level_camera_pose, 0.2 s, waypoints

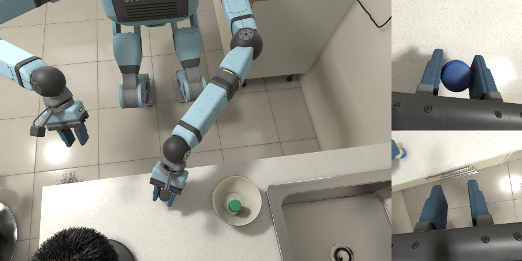R -308 777 297, 20 81 -56, -98 21 -6, 30. L -71 901 162, -23 76 -60, -94 0 35, 36. Camera 965, 2 92 39, 100 -3 0
R423694324520581444402521494030 L482725290477576440406500535036

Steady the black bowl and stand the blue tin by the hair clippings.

L482728290477576440406500535056
